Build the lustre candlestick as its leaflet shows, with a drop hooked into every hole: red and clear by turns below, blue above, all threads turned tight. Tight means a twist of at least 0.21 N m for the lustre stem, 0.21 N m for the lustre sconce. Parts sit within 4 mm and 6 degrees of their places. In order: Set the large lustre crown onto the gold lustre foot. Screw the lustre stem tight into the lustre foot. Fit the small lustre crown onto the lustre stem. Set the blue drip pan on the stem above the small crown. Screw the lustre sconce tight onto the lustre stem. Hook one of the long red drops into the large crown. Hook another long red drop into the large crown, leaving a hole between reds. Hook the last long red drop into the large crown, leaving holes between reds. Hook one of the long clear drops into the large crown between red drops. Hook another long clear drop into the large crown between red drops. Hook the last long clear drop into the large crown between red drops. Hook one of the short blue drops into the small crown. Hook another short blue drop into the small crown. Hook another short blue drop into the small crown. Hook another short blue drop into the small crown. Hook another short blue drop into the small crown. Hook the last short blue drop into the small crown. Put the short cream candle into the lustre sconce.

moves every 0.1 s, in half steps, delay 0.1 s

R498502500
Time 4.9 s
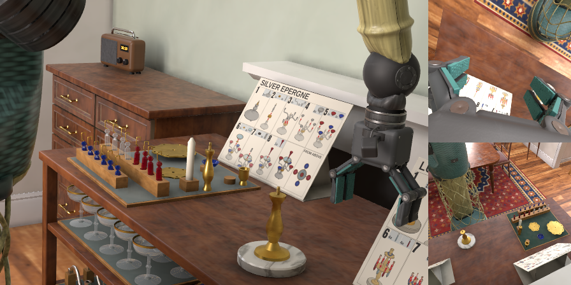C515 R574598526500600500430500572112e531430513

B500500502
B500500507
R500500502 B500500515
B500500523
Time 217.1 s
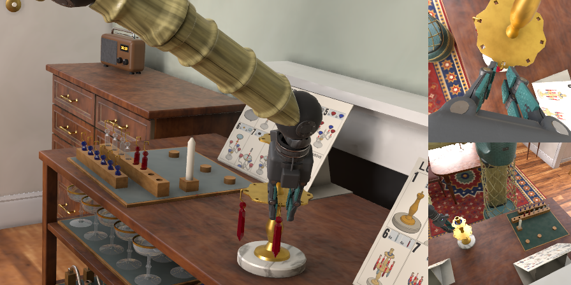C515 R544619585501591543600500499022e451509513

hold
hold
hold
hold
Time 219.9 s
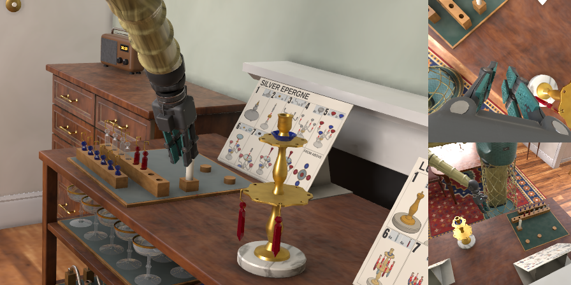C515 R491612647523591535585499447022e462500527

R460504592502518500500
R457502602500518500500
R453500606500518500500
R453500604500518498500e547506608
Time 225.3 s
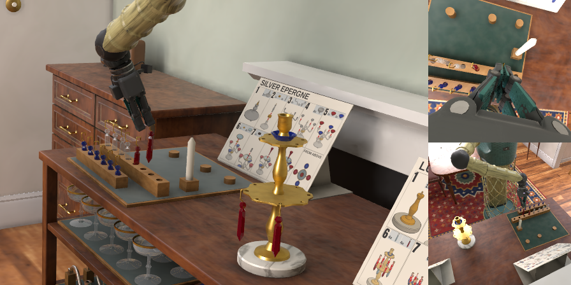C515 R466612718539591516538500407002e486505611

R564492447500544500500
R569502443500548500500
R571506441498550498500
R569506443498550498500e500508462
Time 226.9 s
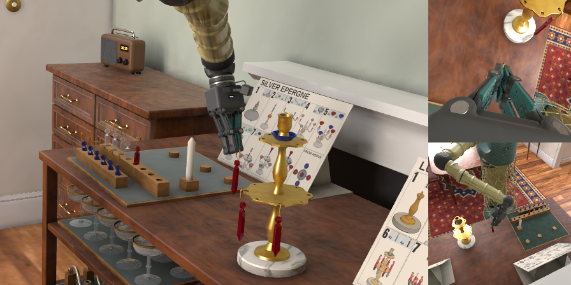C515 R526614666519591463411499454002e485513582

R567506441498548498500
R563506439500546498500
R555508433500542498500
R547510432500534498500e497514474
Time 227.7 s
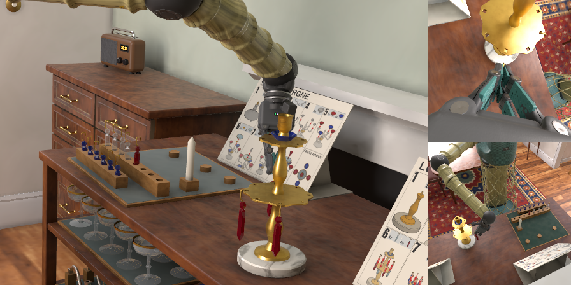C515 R545617640499591458400500501002e484518574

R500502492500500500500
hold
hold
R498500502
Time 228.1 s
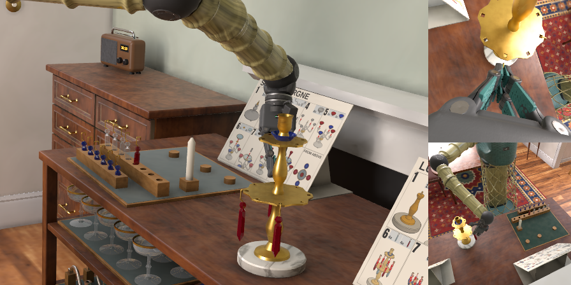C515 R545617639499591458400500501002e484518573

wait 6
R498500502
hold
hold
hold
R498500492
R497500484
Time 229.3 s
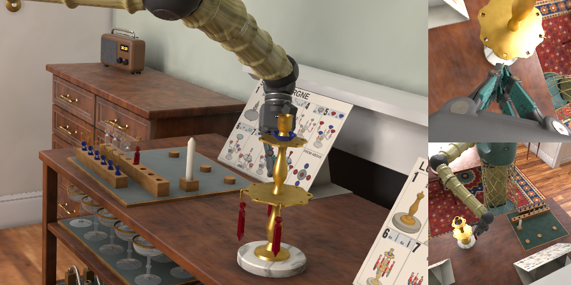C515 R545617639499591458400500501002e483518572

R499502478
R499506478
R499510486
R500512496
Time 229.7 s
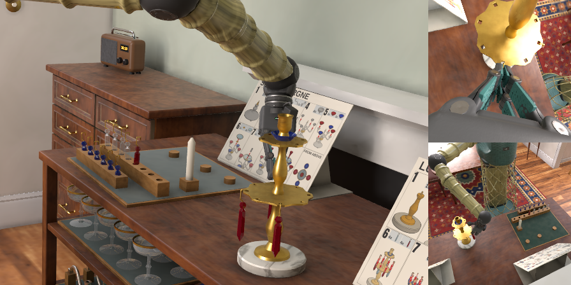C515 R545618634499591458400500501002e483518569

hold
hold
hold
R498500500500500498516
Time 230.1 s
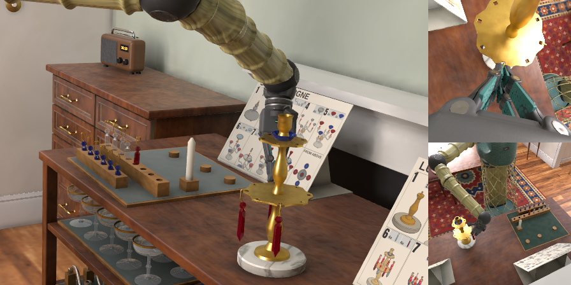C515 R545619634499591458400500501002e483518569

hold
R500502502500500500500
hold
hold
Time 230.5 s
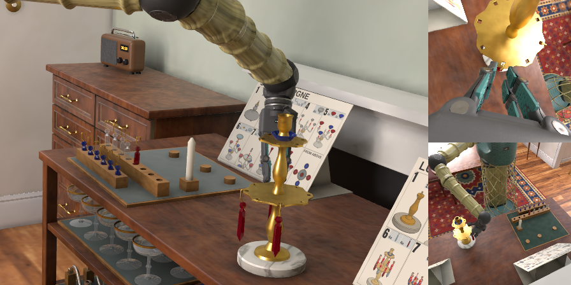C515 R545619634500591458400500501022e483518569

R498500500
hold
hold
hold
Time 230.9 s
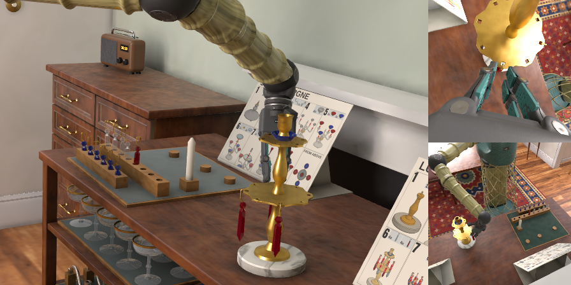C515 R545619634500591458400500501022e483518569

R498496510
R497492520
R492484538500496500500
R485478557500490500500
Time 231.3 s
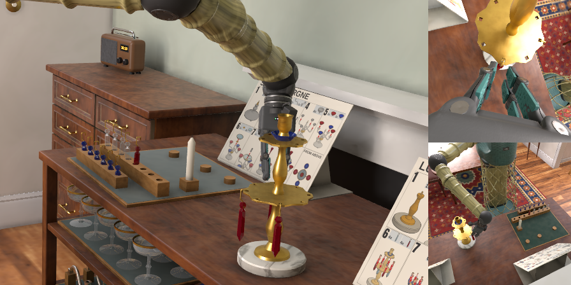C515 R544617639500591458400500500022e483517572

R469476572500480500500
R454480578500470500500
R440486577500462500500e503482520
R429494575502456500500e503488514
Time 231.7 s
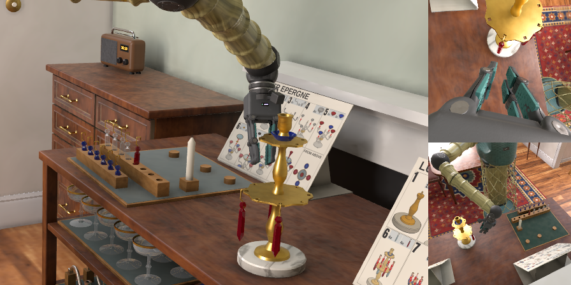C515 R535612655509591459402500479022e485513578

R425500574502450502500e503488516
R423500574502450502500
R421500574502450502500
R421500574502448502500
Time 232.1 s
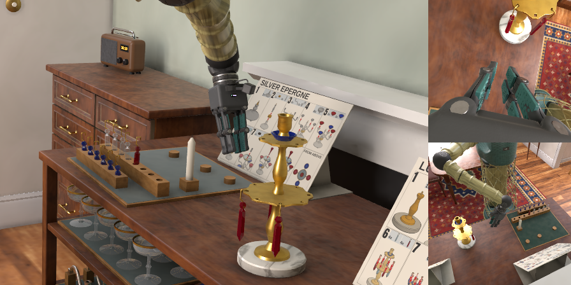C515 R519612671523591466417500444022e485511583

R421502574500448502500
R421502574500450502500e504492536
R421502574502450502500
R421502572502450502500
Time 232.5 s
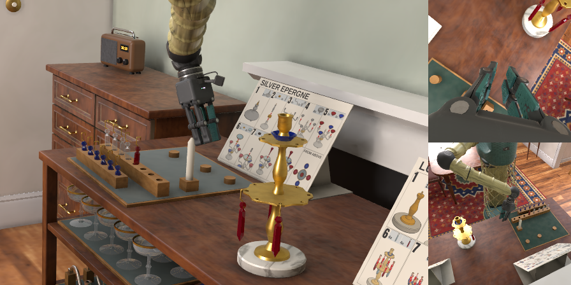C515 R502612687534592478445500416022e486510591

R421502572502450502500
R421502574500450502500
R421502574500450502500
R421502576502448502500e498494548
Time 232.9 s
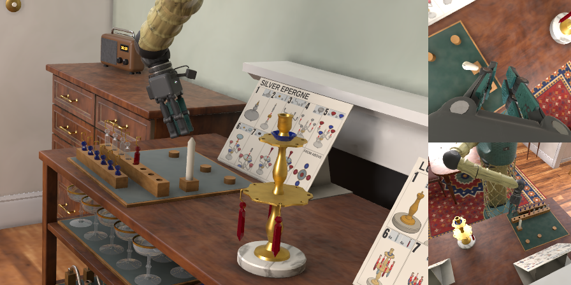C515 R484612703539592492481499402022e486508603

R421500574502448502500e498496548
R421500572500450502500e496494552
R421504572500450502500
R423512572500450502500
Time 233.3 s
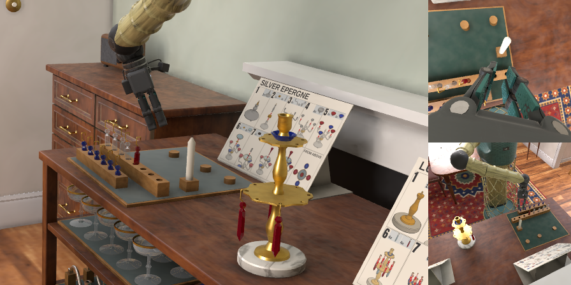C515 R467612720538592507520499402022e486508616

R431520565502454502500
R440530555502462502500
R456540538500472502500
R473542525500482502500
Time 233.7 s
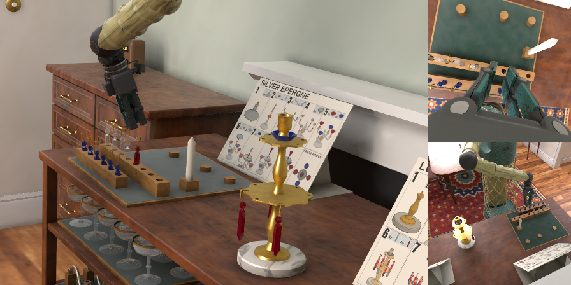C515 R454618732534593517547499412022e484510627

R487534515502490502500
R494524504
R498512500
R500504500500500500500
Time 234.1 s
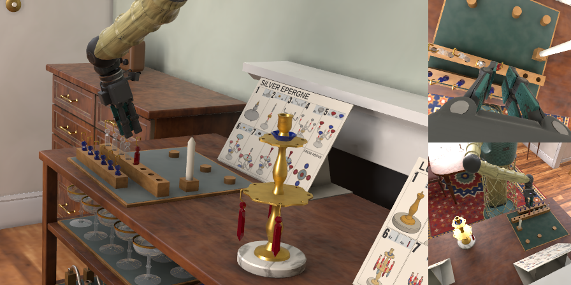C515 R452623734532593519551500414022e484514629

hold
hold
R502516500
R504530500
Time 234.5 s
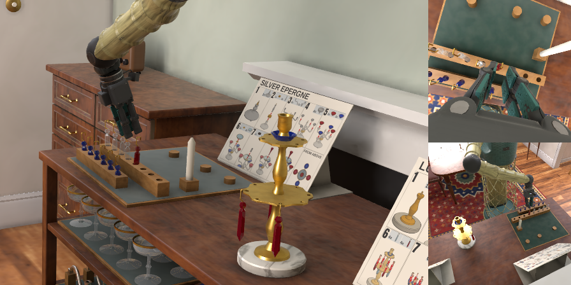C515 R453624734532593519551500414022e484514630

R504534502
R502528502
R500516500
R500504500500498500500
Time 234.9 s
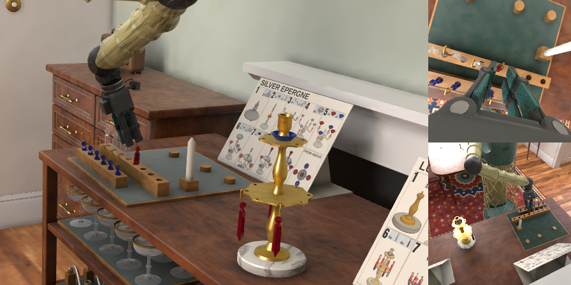C515 R453630734532593519551500414022e484518631

hold
R500502500500500500478
hold
hold
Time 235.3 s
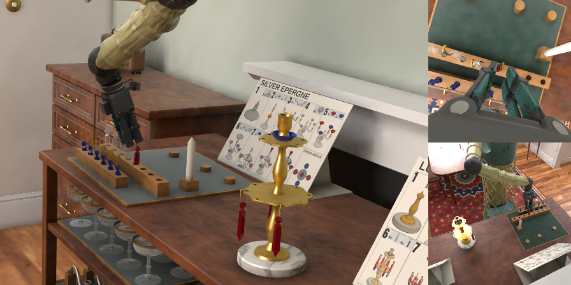C515 R454630734532593519551500414006e484518630

hold
hold
hold
R498492500
R500478500
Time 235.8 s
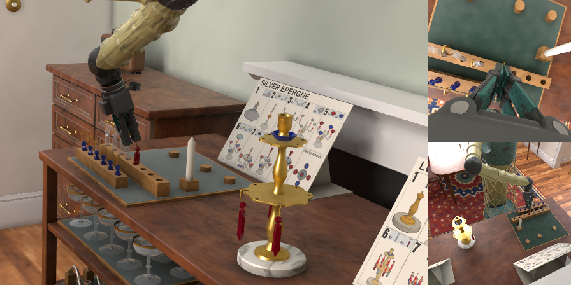C515 R453629734532593519551500414002e484517630

R502458498500498500500
R508442494498496500500
R519436481498490502500e506448454
R533438470498484504500e507448432
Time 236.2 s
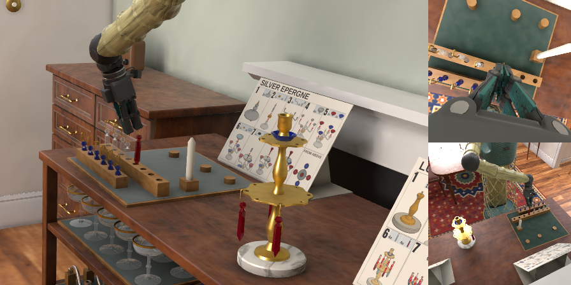C515 R455617732531593520555500416002e484509625

R550454456496474506500e508450414
R563472443494466506500e505458402
R573488435494462506500e503470394
R579498430494460506500
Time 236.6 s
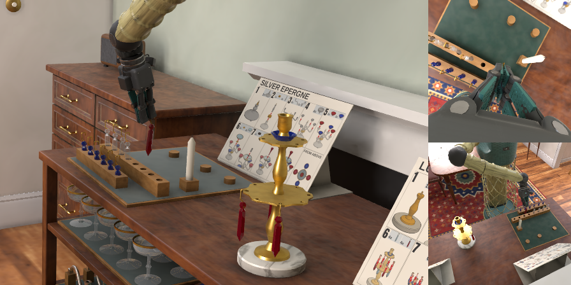C515 R468610720522595523573500432002e486501604

R581502428492458506500
R581502428492456504500
R581502428490456504500e490492418
R581502426490458504500e490502424
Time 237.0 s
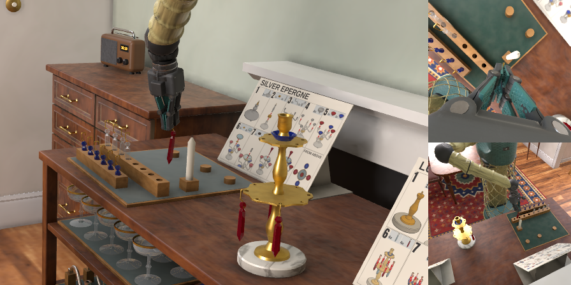C515 R486610704510597523591500459002e484499585

R581502428490458502500e491504432
R583502428490456500500
R581504428490456500500
R581502428492456500500
